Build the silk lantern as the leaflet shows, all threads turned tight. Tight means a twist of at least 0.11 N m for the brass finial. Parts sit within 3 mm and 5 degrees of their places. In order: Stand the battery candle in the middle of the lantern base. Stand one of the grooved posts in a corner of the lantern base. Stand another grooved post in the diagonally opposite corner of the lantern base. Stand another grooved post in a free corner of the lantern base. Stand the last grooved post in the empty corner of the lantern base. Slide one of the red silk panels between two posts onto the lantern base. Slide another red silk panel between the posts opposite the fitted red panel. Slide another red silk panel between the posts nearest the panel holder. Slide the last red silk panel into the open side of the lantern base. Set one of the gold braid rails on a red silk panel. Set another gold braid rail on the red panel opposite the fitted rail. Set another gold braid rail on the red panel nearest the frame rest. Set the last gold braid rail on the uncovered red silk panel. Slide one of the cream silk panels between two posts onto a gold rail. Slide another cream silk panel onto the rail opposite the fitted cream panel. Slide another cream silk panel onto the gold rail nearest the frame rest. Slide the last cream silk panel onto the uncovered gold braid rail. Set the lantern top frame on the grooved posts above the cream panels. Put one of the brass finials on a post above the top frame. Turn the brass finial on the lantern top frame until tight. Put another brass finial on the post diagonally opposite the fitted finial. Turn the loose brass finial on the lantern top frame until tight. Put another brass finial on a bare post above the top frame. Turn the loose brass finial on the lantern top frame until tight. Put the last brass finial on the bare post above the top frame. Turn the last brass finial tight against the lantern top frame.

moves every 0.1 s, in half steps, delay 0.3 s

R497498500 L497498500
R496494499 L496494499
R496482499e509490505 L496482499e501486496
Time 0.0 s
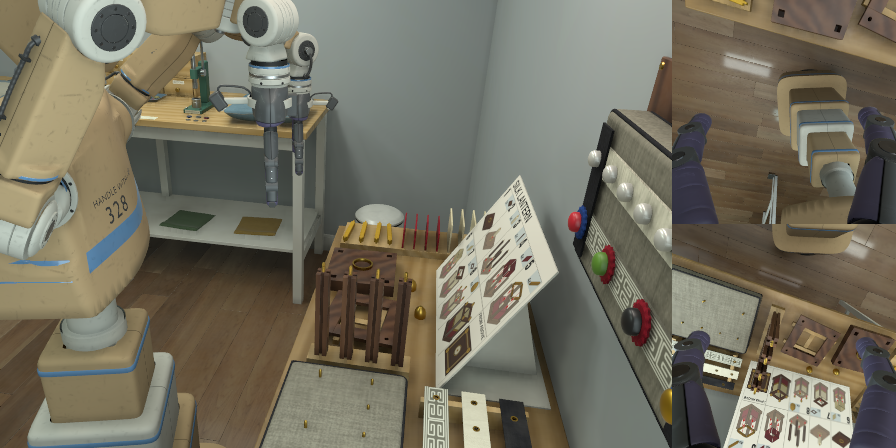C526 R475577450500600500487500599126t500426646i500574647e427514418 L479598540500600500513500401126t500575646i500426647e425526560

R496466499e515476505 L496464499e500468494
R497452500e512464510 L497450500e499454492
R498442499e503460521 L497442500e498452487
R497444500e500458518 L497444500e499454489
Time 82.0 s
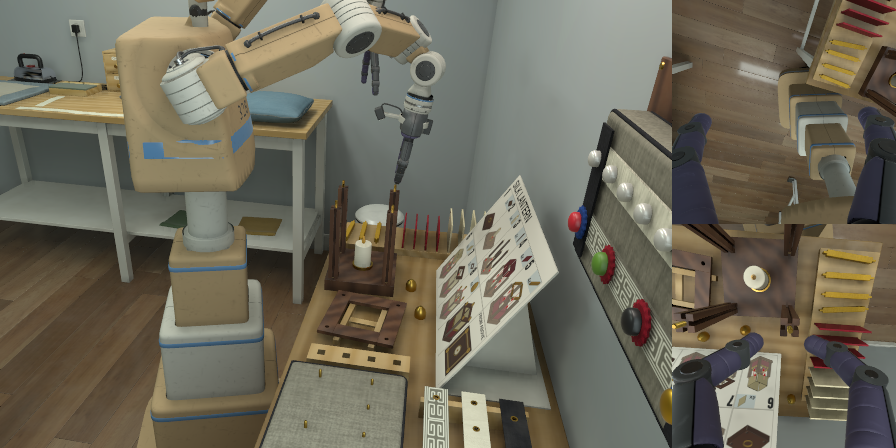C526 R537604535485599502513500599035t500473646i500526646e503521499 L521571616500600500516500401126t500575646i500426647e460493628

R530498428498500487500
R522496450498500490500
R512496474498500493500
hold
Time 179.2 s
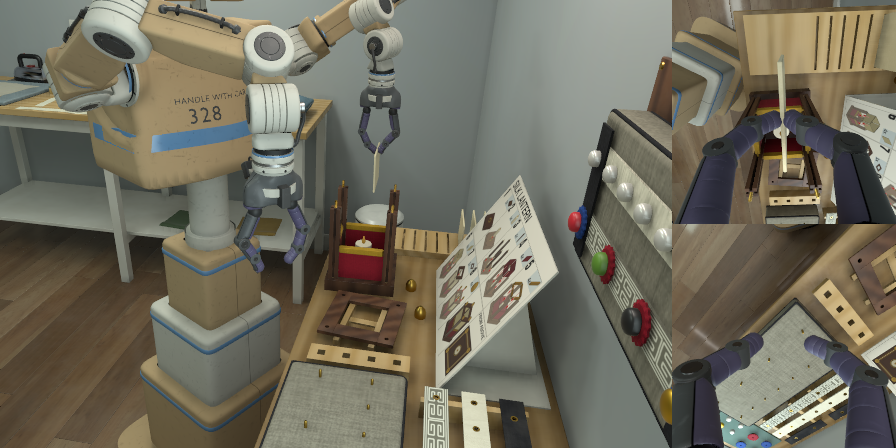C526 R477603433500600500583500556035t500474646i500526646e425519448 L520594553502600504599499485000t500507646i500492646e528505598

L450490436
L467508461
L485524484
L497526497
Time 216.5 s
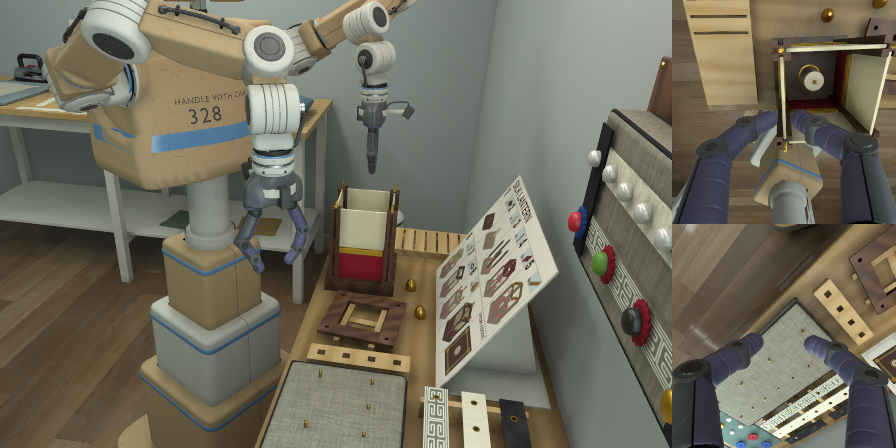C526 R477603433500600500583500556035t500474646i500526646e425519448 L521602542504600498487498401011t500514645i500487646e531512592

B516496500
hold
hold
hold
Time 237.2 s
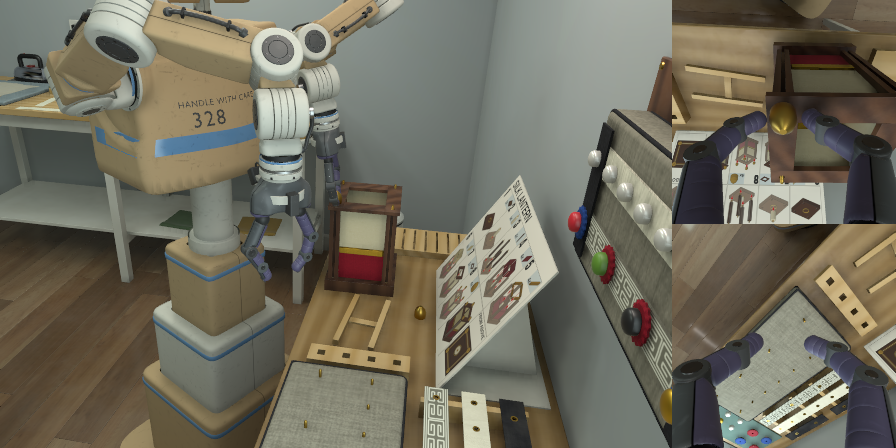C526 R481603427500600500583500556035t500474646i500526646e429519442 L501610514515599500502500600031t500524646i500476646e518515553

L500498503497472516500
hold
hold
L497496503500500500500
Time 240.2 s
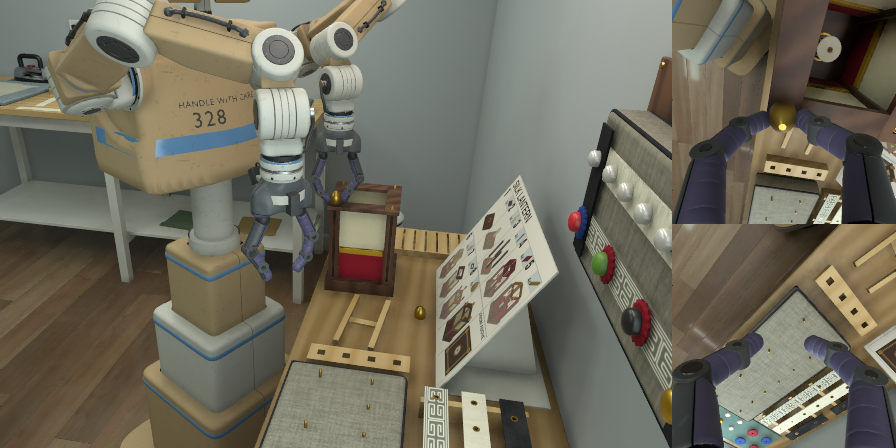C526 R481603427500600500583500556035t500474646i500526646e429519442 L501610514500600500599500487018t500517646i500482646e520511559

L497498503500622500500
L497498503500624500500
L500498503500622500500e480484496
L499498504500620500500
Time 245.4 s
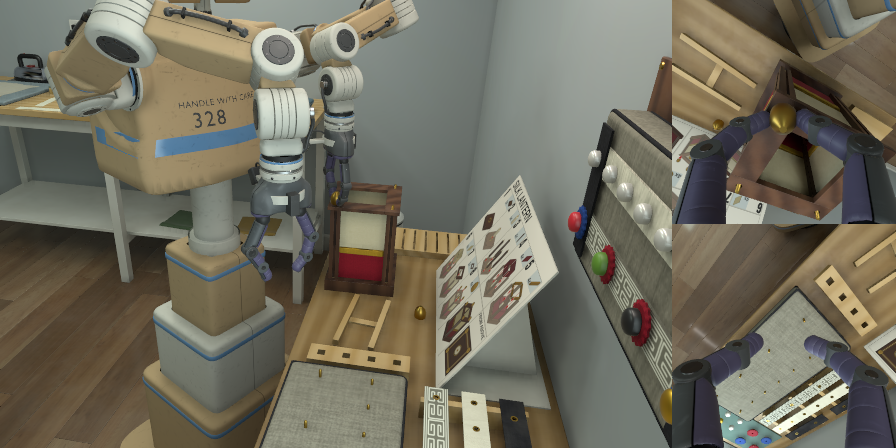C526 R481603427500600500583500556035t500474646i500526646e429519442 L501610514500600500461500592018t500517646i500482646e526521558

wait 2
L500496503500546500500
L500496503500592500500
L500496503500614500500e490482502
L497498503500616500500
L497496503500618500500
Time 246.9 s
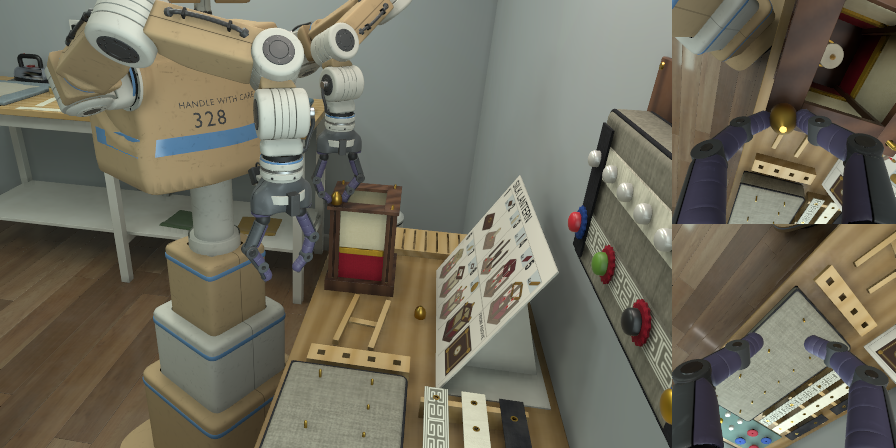C526 R481603427500600500583500556035t500474646i500526646e429519442 L501610514500600500600500501018t500517645i500482646e521512559

L497496503500618500500
L497496503500616500500e481484497
L499496502500616500500
L500496503500616500500
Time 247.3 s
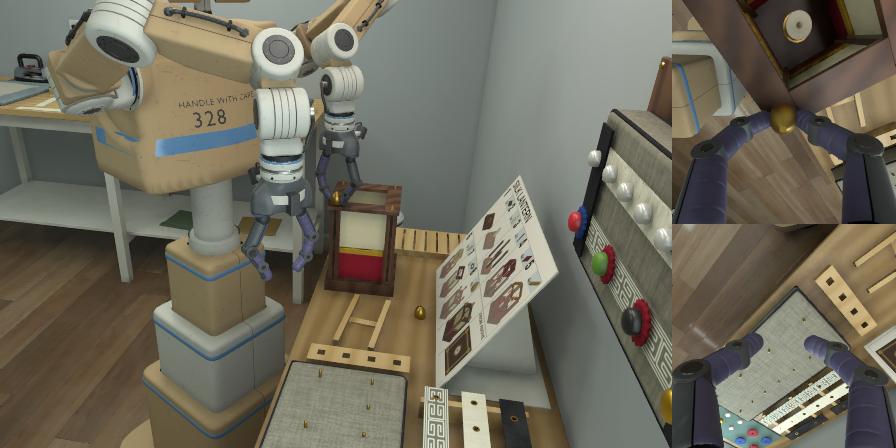C526 R481603427500600500583500556035t500474646i500526646e429519442 L501610514500600501568501426018t500517645i500482646e518509558

L499496504499616502500e483486499
L499496504499616502500
L497496503500616500500
L500496503500616500500
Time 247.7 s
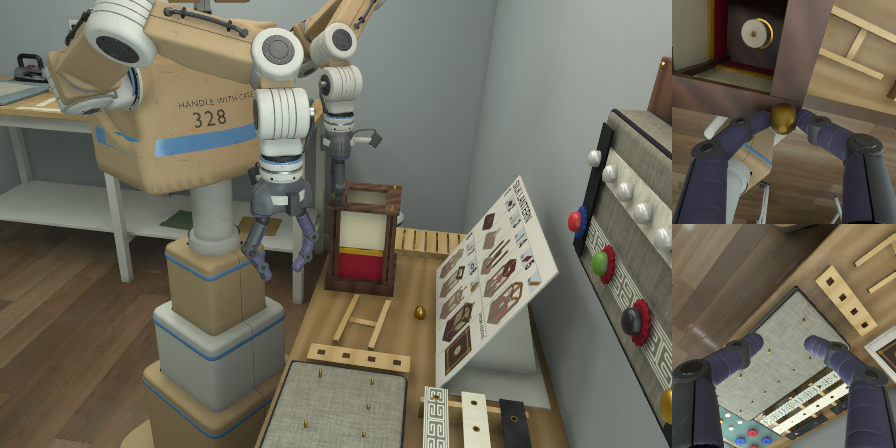C526 R481603427500600500583500556035t500474646i500526646e429519442 L501610514500600501492501400018t500517645i500482646e514506558

L500496503500618500500e496498499
L497496503499618502500
L499498504499616502500e504504501
L499496504500618500500
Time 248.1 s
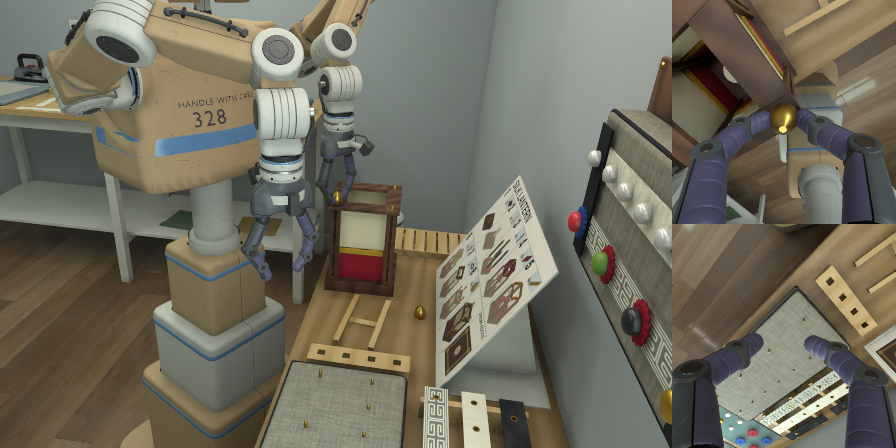C526 R481603427500600500583500556035t500474646i500526646e429519442 L501610514501600501420501439018t500517645i500482646e511503558

L500496503500618500500t500488496i500519493e506506500
L500496503500618500500t500496499i500507498
L500498503500610500500t500501500i500499500
L499498504500572500500t500503500i500497500
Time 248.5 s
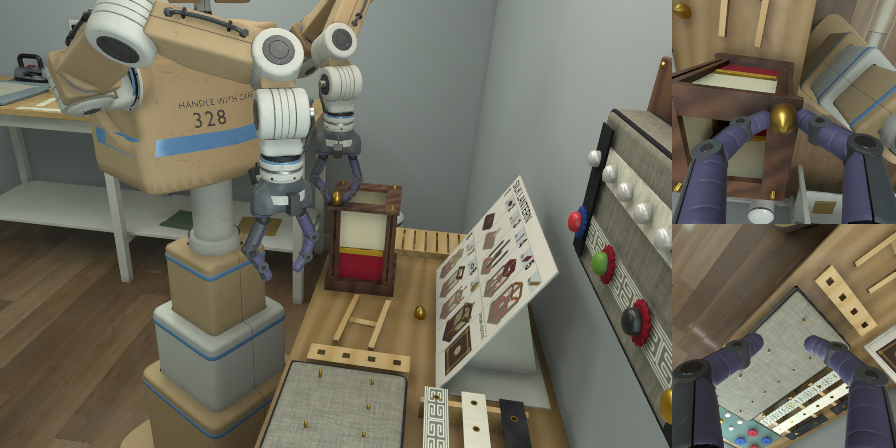C526 R481603427500600500583500556035t500474646i500526646e429519442 L501610514500600500402500518018t500517646i500482646e510503558

L497496503500520500500t500504500i500496500
L499496502499458502500
L499498502500412500500
L500498503500388500500t500501500
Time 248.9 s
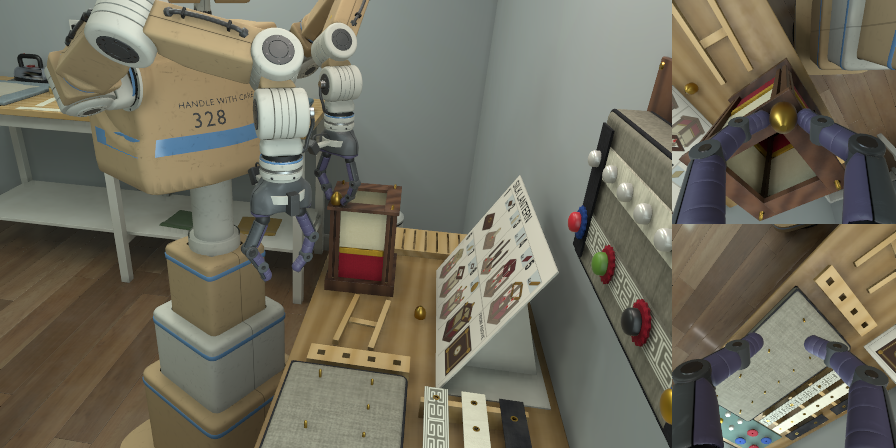C526 R481603427500600500583500556035t500474646i500526646e429519442 L501610514500600500422500563024t500520646i500479647e509502558

L499498504498384499500t500501500
L499498504498382499500
L497498503500384500500
L499496502500382500500e514516496
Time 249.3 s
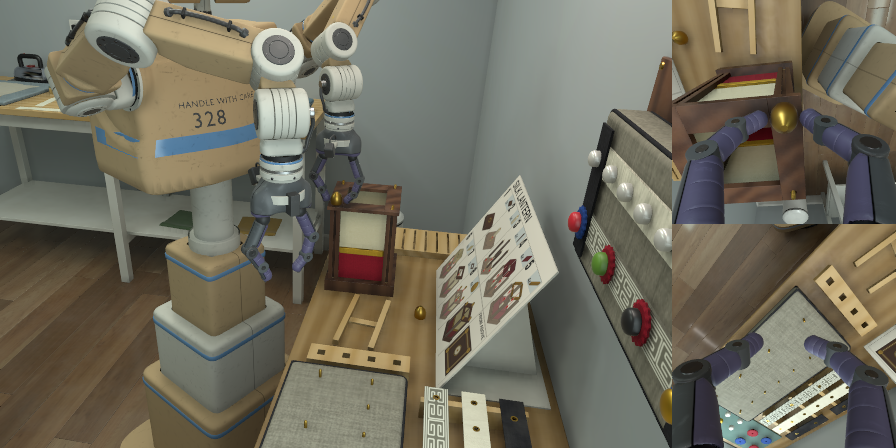C526 R481603427500600500583500556035t500474646i500526646e429519442 L501610514500600500400500497028t500523646i500478647e514505559

L499496502500382500500
L500498503500384500500
L499498502500384500500
L497498503500384500500e511516496
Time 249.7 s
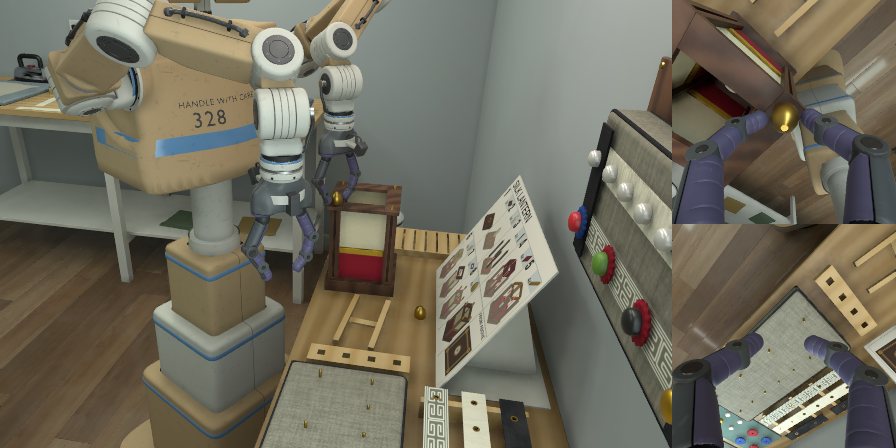C526 R481603427500600500583500556035t500474646i500526646e429519442 L501610514500600500435500424029t500523646i500478647e517508559

L497498503500384500500
L499498504500384500500
L500498503500384500500
L500498503501382498500
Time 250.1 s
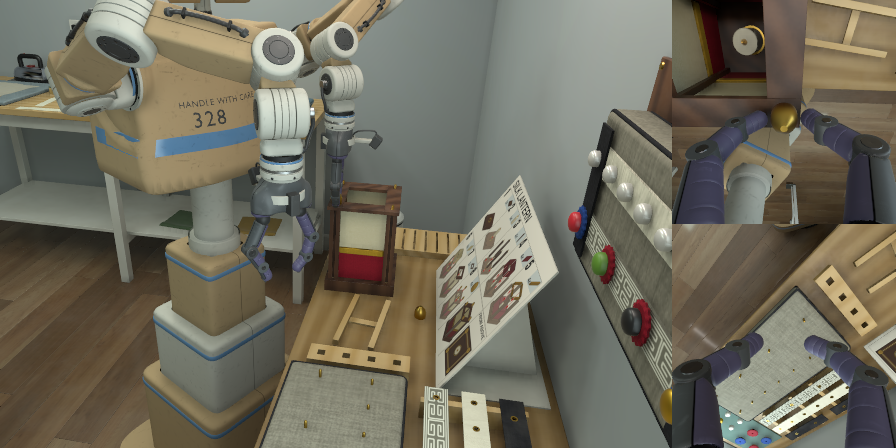C526 R481603427500600500583500556035t500474646i500526646e429519442 L501610514500600500512500401029t500523646i500478647e520512559

L497498503501382498500e508516497
L497498503500384500500
L497496503500384500500
L499496502500382500500
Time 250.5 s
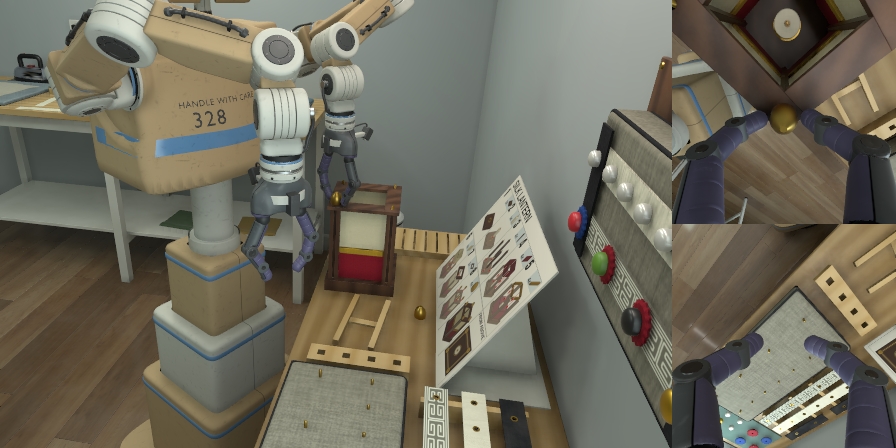C526 R481603427500600500583500556035t500474646i500526646e429519442 L501610514500600501582500443029t500523646i500478647e523516558

L500498503500384500500e510516498
L499498504500386500500
L497498503500382500500
L497498503500384500500e501504498
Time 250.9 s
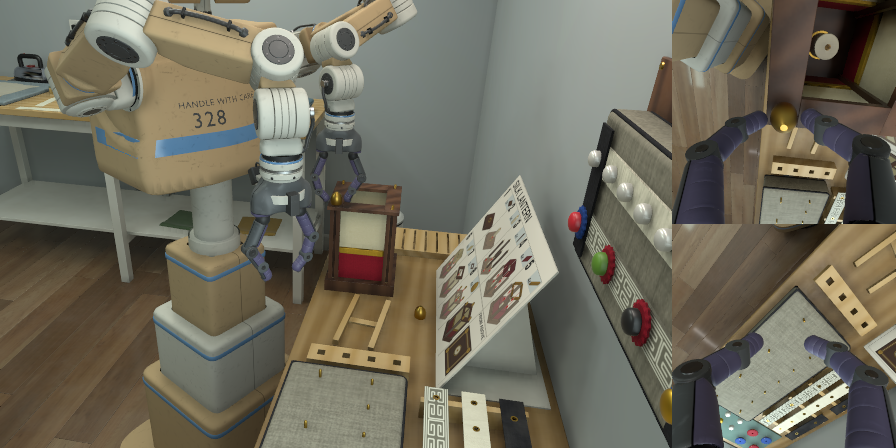C526 R481603427500600500583500556035t500474646i500526646e429519442 L501610514499600500598501521029t500523646i500478647e526519558

L499498502500382500500e497496500
L499498502500384500500
L499498502500384500500t500495500i500506500e498500499
L500496503498384499500
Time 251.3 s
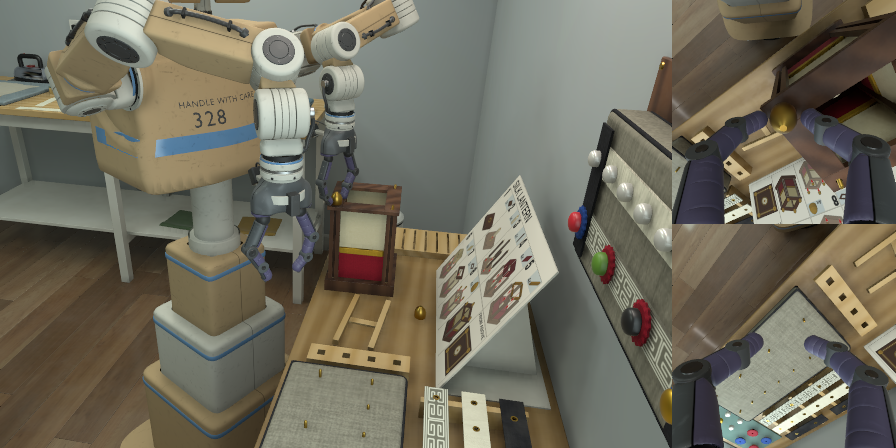C526 R481603427500600500583500556035t500474646i500526646e429519442 L501610514499600500550500587029t500523646i500478647e526520558

L499496504498390499500t500495500e501504498
L499498504500430500500t500499500i500502500
L499498504500472500500t500494497i500510496
Lt500488495i500519492
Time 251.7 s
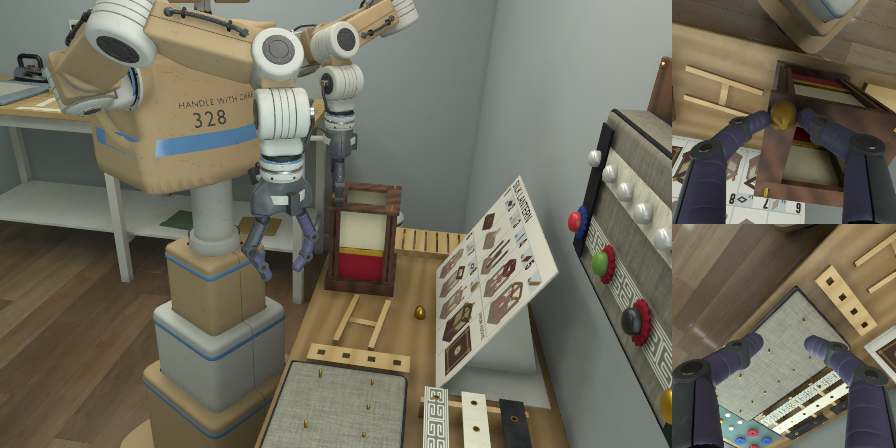C526 R481603427500600500583500556035t500474646i500526646e429519442 L501610514500600499471501596022t500519646i500481647e527521558

Lt500483493i500525488
L499496502500508500500i500524489
L499496502500546500500
L499498502500588500500
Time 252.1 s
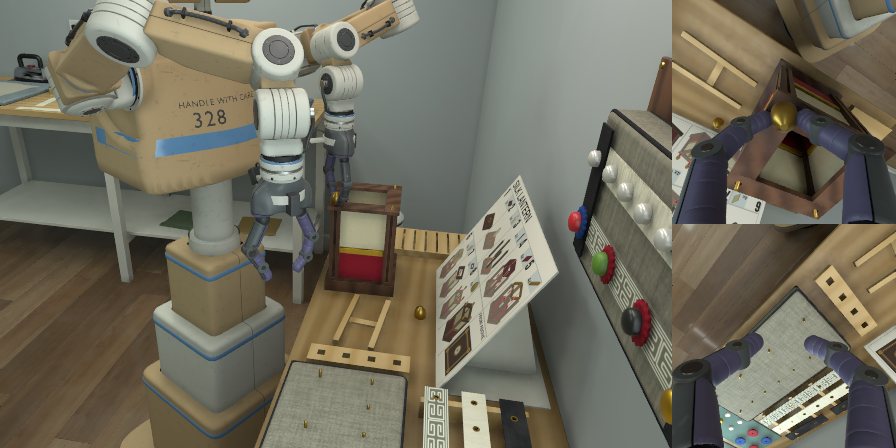C526 R481603427500600500583500556035t500474646i500526646e429519442 L501610514500600499459501591019t500518646i500483646e527521558

L497498503500614500500e492484501
L499496502500616500500
L499496502500616500500
L499498502500618500500e487484500
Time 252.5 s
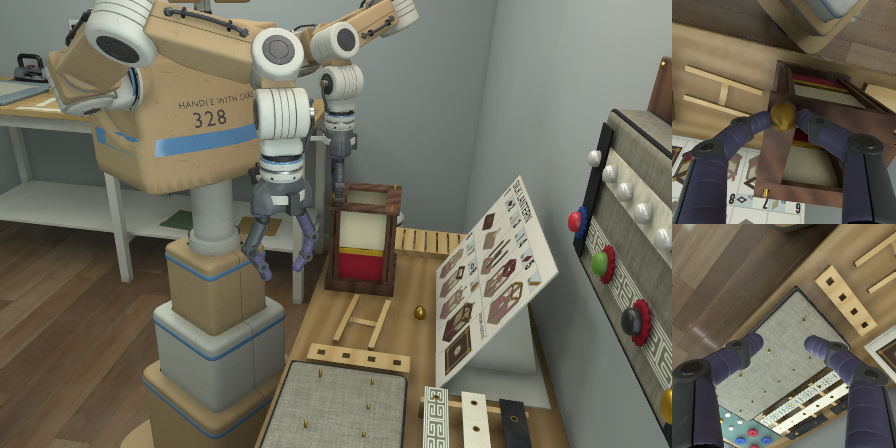C526 R481603427500600500583500556035t500474646i500526646e429519442 L501610514500600500510500599018t500518646i500483646e526519559

L497498503500618500500
L497496503500616500500
L497496503500618500500
L497498503500618500500e486482498
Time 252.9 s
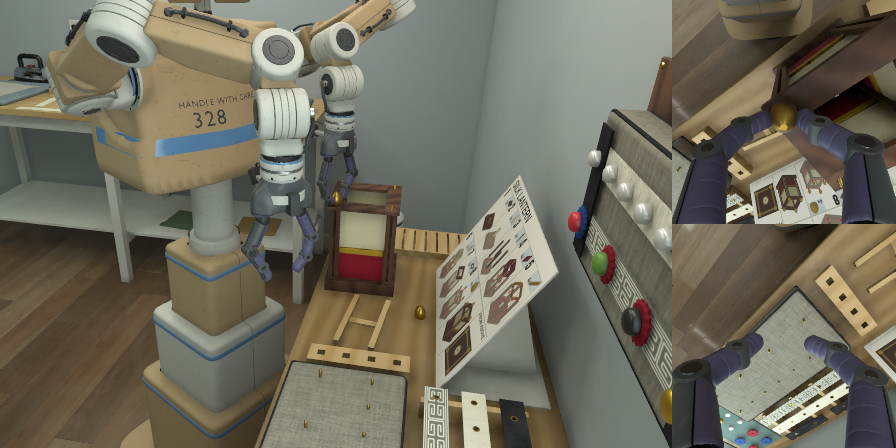C526 R481603427500600500583500556035t500474646i500526646e429519442 L501610514500600500580500560018t500518646i500483646e523516559

L497498503500616500500
L499496504500616500500
L497498503500616500500
L499498504500616500500e481482497
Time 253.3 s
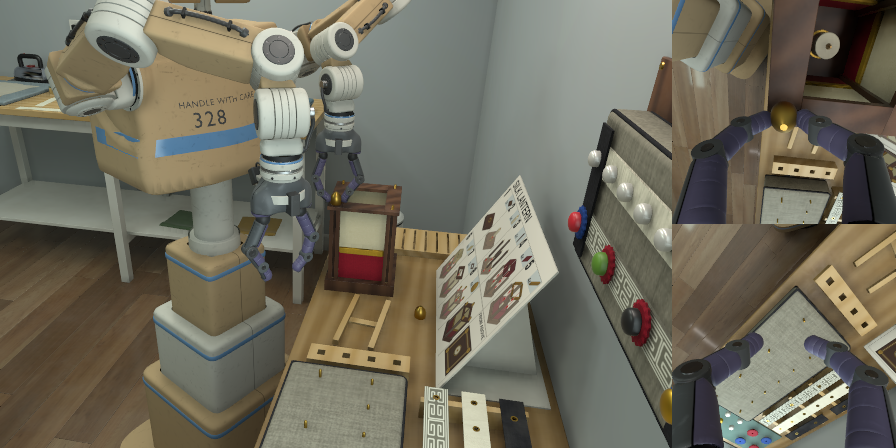C526 R481603427500600500583500556035t500474646i500526646e429519442 L501610514500600500598500480018t500518646i500483646e520512558

L499496504500616500500
L499496504500616500500
L499498502500616500500
L499498502500616500500e481486497
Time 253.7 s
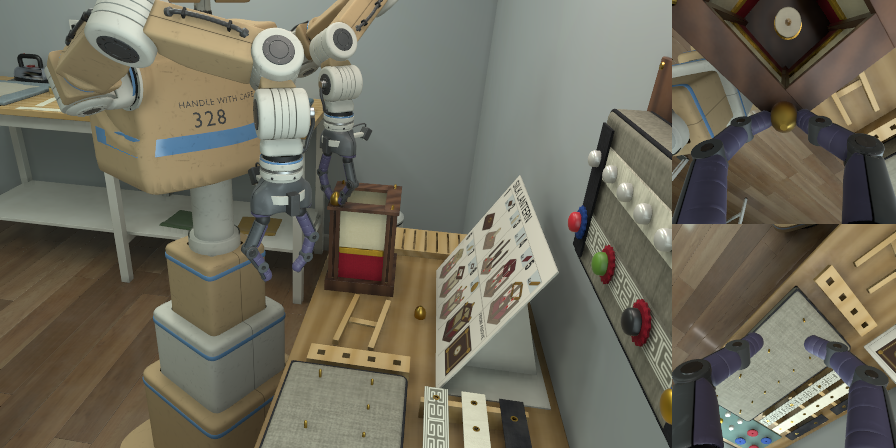C526 R481603427500600500583500556035t500474646i500526646e429519442 L501610514500600501551501414018t500518646i500483646e517508558

L499498504500616500500
L499498504500618500500
L499498504500618500500e480486499
L499498504499616502500e490494499
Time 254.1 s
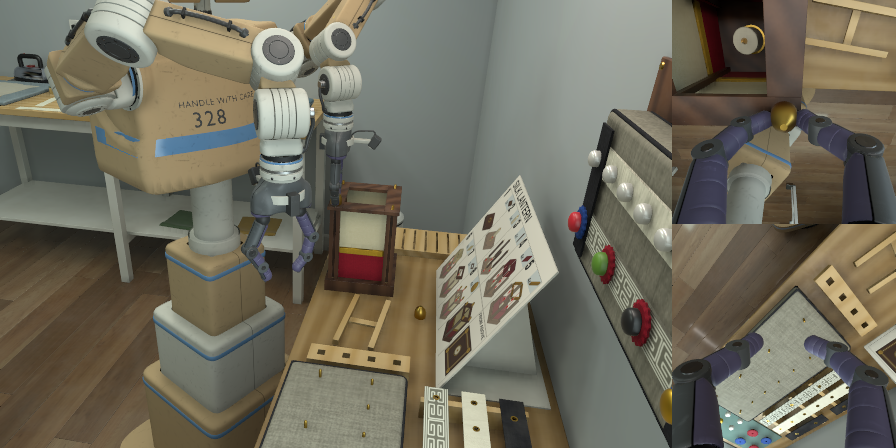C526 R481603427500600500583500556035t500474646i500526646e429519442 L501610514501600501472501404018t500517646i500483646e513505558

L499498504500614500500
L500498503500618500500e501502498
L500498503500616500500e508506499
L500498503500616500500t500488496i500518493
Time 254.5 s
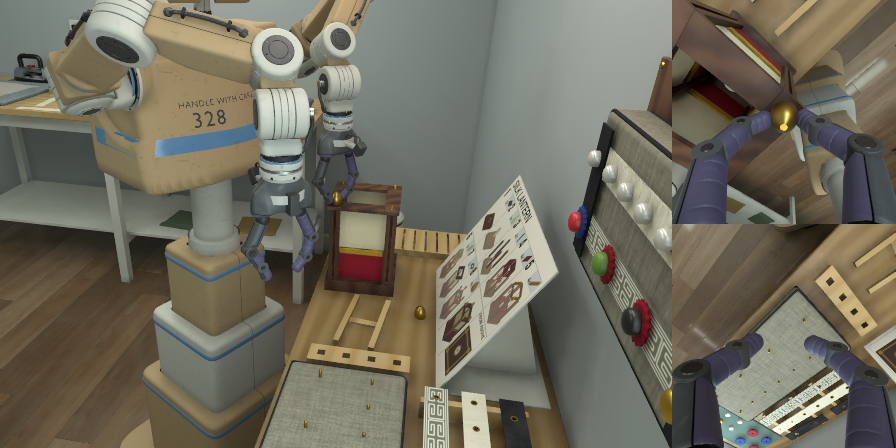C526 R481603427500600500583500556035t500474646i500526646e429519442 L501610514501600500410500457018t500517646i500483646e510503558

L500498503500618500500t500496499i500506498
L500498503500610500500t500501500i500499500
L500498503500570500500t500503500i500497500
L500498503500520500500t500504500i500496500
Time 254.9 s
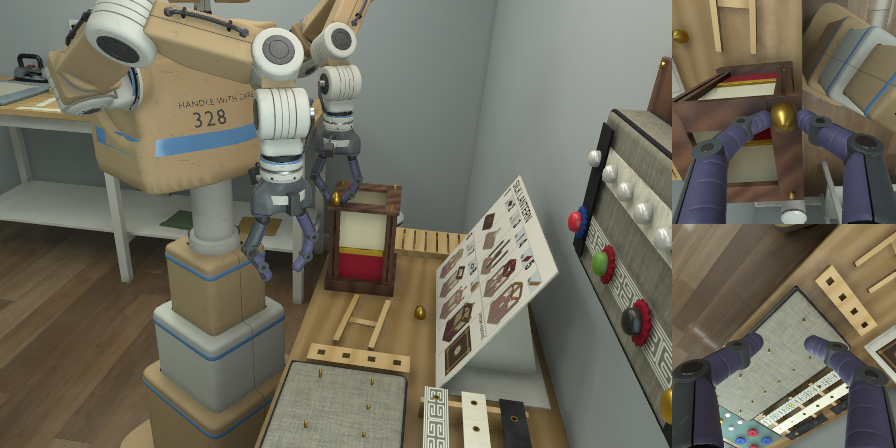C526 R481603427500600500583500556035t500474646i500526646e429519442 L501610514501600500408501538019t500518646i500483646e510502558

L499498502500458500500
L497496503500408500500
L499496504500386500500t500501500e518514500
L499498504500382500500t500501500i500499500
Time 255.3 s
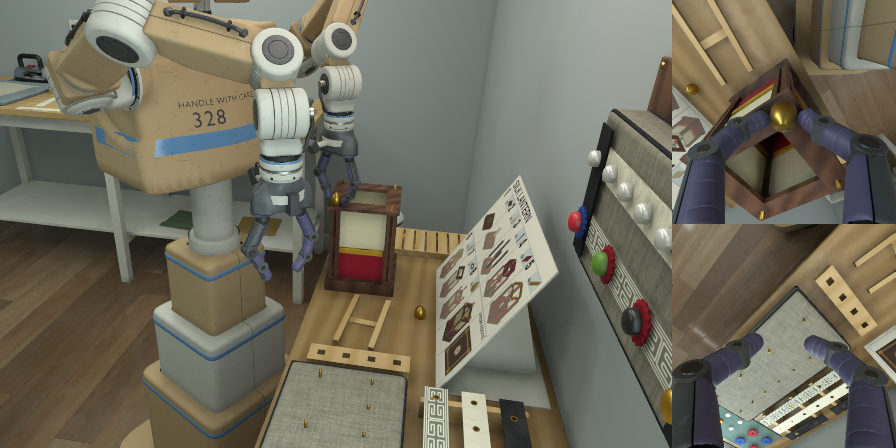C526 R481603427500600500583500556035t500474646i500526646e429519442 L501610514500600500416500555027t500522646i500479647e509502558

L499498502500378500500
L499498502500378500500
L497498503498380499500e517516499
L497498503498378499500
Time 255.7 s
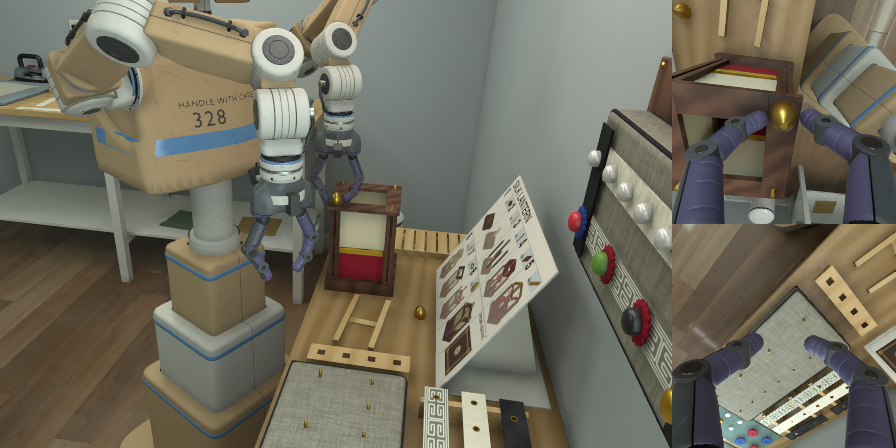C526 R481603427500600500583500556035t500474646i500526646e429519442 L501610514500600500403500474029t500523646i500477647e513505558

L497498503500382500500
L499498502500380500500
L500498503500382500500e513516498
L499498504500380500500
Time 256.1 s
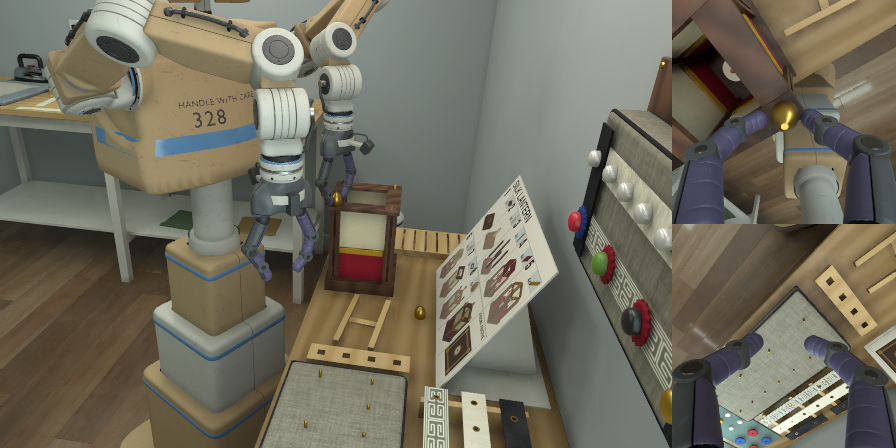C526 R481603427500600500583500556035t500474646i500526646e429519442 L501610514500600500456500410029t500523646i500477647e517509559

L497498503500378500500
L497498503500380500500
L499498502500380500500
L499498502500382500500e508516497
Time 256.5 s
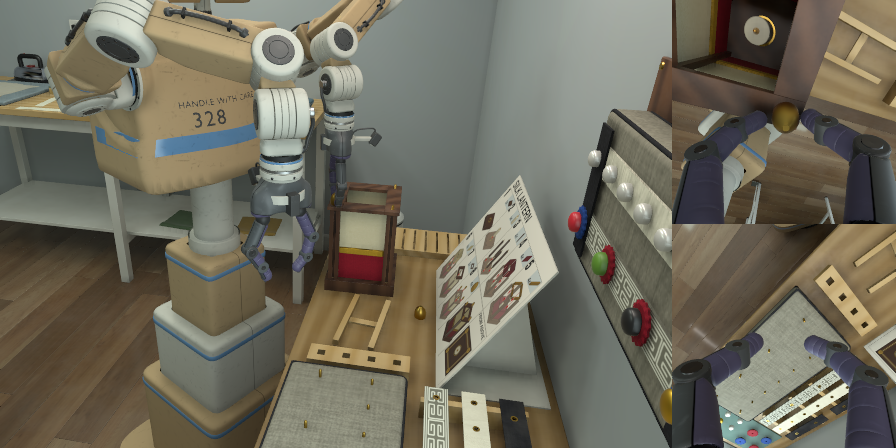C526 R481603427500600500583500556035t500474646i500526646e429519442 L501610514500600500539500408029t500523646i500477647e521512559

L497498503501382498500
L497496503501380498500t500495500i500505500
L497498503500380500500
L500498503498388499500t500495500i500505500
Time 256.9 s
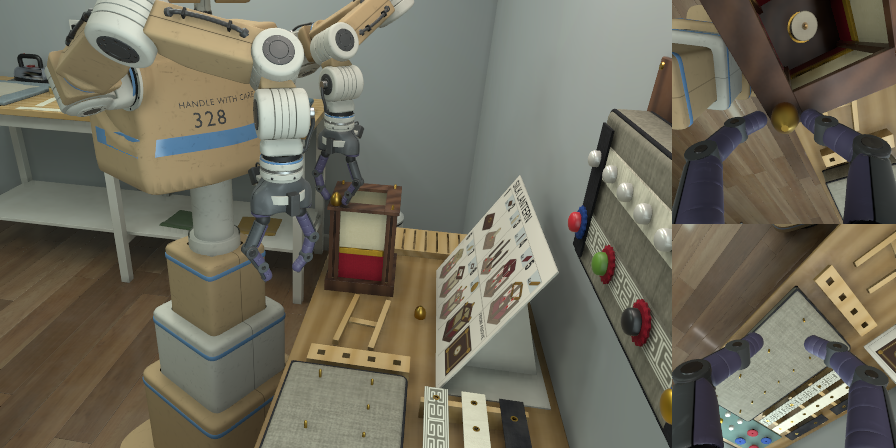C526 R481603427500600500583500556035t500474646i500526646e429519442 L501610514500600500595500469029t500523646i500477647e523515558

L500498503500428500500t500501500i500505500e504508498
L497498503500472500500t500496499i500506498
Lt500490496i500515494
Lt500483493i500521490
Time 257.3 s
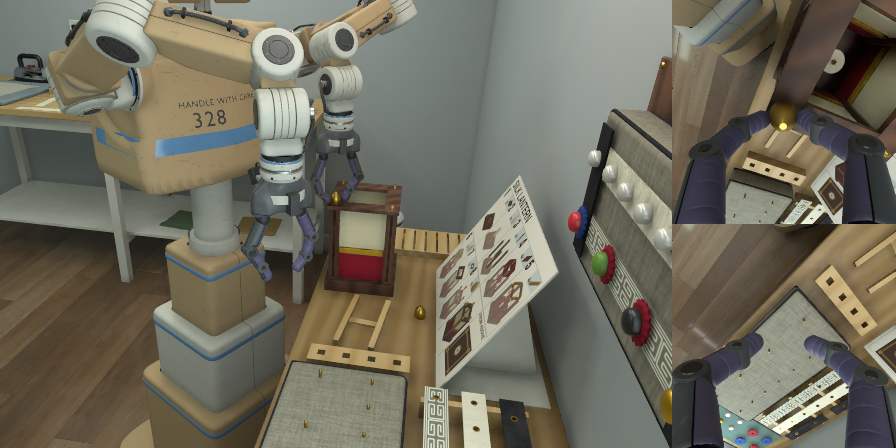C526 R481603427500600500583500556035t500474646i500526646e429519442 L501610514500600500592500540022t500519646i500481647e525519558

Lt500485494i500519492
L500496503500508500500t500491497i500511496
L500496503500548500500t500490497i500514495
L499496504500592500500t500489496
